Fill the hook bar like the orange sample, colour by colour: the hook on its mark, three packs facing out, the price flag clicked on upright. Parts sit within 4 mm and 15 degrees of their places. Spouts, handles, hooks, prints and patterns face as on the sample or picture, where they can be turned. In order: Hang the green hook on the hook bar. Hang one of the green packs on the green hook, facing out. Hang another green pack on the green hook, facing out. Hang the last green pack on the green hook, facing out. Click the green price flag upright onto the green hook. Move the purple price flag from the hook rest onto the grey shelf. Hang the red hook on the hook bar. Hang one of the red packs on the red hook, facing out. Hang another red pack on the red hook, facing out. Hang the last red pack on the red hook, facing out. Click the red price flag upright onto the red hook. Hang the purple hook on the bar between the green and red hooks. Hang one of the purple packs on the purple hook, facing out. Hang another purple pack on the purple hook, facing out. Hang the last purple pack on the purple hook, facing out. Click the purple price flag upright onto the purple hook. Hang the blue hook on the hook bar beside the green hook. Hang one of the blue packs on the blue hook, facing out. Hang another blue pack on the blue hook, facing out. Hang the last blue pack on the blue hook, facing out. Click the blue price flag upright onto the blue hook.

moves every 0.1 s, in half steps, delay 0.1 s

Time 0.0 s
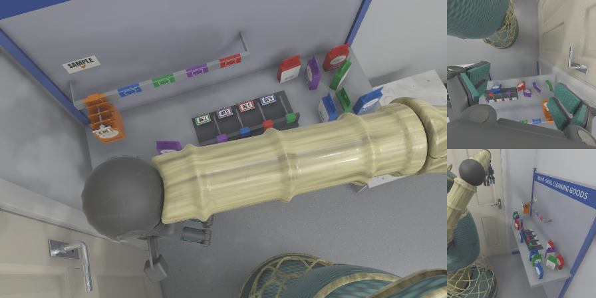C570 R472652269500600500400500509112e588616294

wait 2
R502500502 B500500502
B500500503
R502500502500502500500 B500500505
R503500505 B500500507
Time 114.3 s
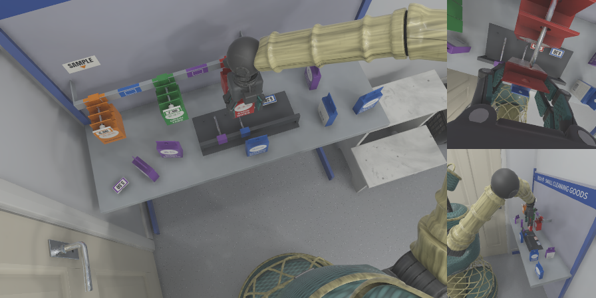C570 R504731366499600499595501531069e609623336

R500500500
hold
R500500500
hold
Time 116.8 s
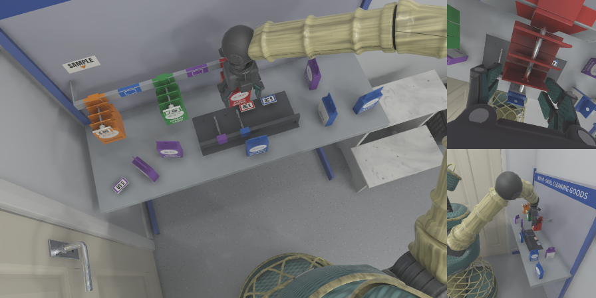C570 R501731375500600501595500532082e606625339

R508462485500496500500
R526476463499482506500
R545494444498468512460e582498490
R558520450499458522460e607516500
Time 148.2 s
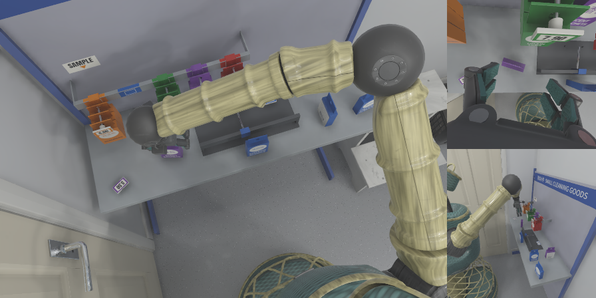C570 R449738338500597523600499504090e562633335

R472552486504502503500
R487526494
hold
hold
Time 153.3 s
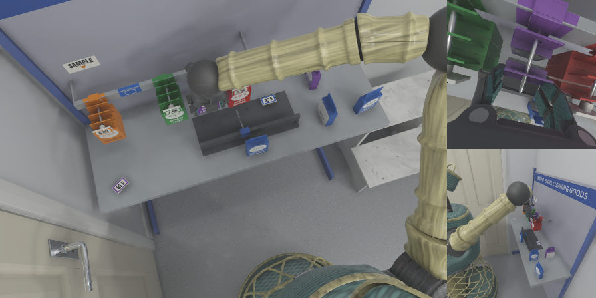C570 R477733370492597524595500532069e595637349

R494504511
R497500504
hold
hold
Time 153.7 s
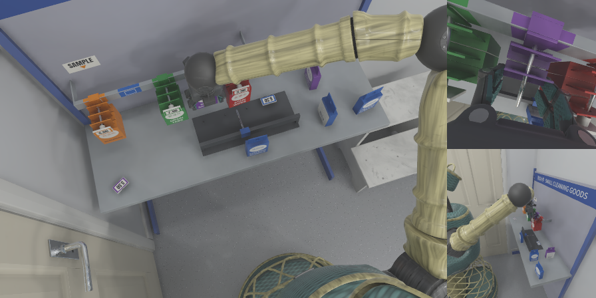C570 R475734373492597524595500532069e594638350

hold
R498500500500500500513
hold
hold
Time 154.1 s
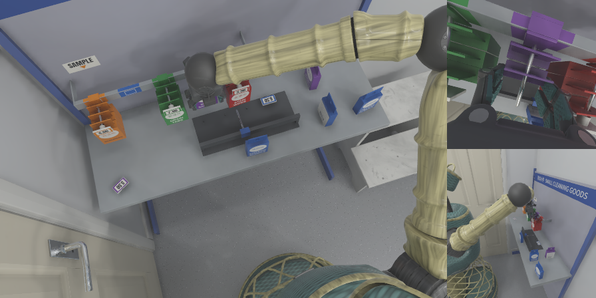C570 R475734373492597524595500532069e594638350

hold
hold
hold
R500478498
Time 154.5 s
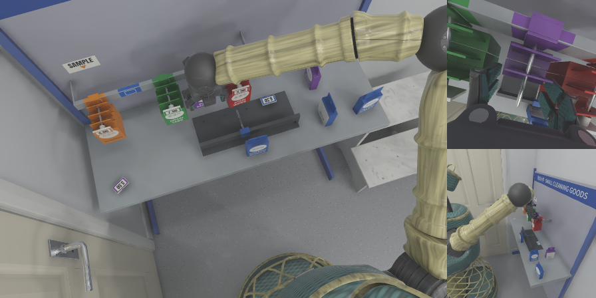C570 R475734373492597524595500532082e594638350

R502454498
R504434501
R508426503498504500500
R525418508496512501500
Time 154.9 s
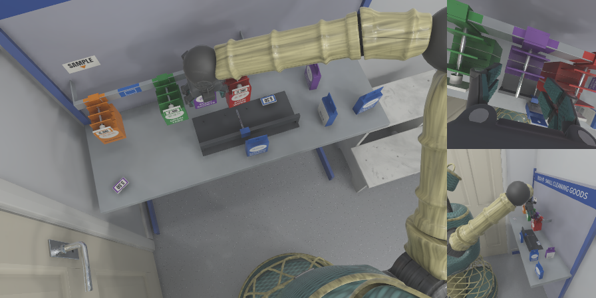C570 R476725373492597524595500532082e596635348

R551418514495522503500
R580440520491538507500
R601470527487554508508
R608498532487562508500
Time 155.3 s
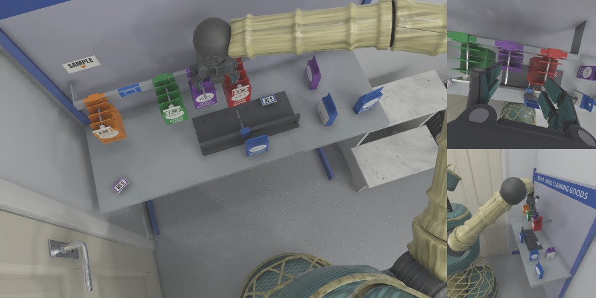C570 R487709376493597521599504514082e608630344

R608514534487564506500
R606528536487564506500
R601538541487562504500
R598550545490560502500e564520504
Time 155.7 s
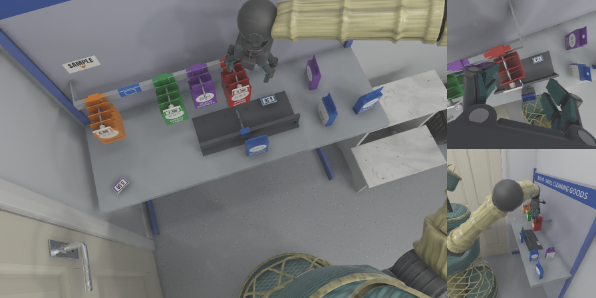C570 R510711383495599514594510466090e627630342

R592556548491556503500
R587564551491550503500
R585568553492548501500
R581572555492546499500
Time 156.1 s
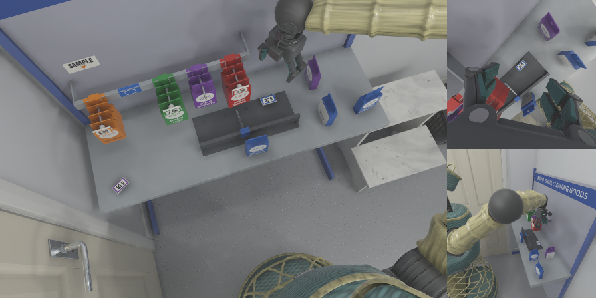C570 R531723394497600508571508430090e641636343

R577572556492544499500
R574570558492544499500
R569562555494544497500
R552546542496536497500
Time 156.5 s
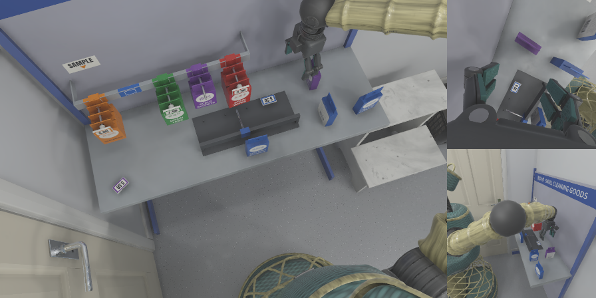C570 R549739406499600502542503409090e647643346

R534530527498524498500
R518512513500512498500
R503502505500504500500
R498498500
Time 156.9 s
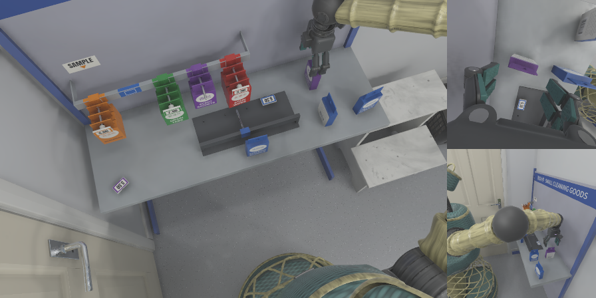C570 R557746413500600500523500403090e649645347

hold
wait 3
R498498500
hold
hold
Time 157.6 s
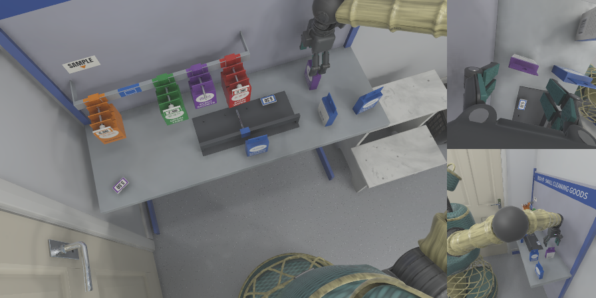C570 R557746413500600500523500403090e649646347

hold
R498516498500502500500
R498536498
R500548500
R500552500
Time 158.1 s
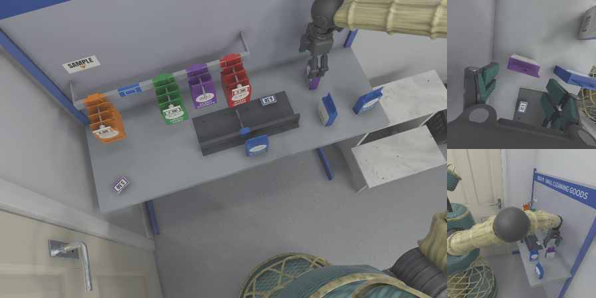C570 R557751413500600500522500402090e648646348

R498550498
R498542500
R500526500
R500510500
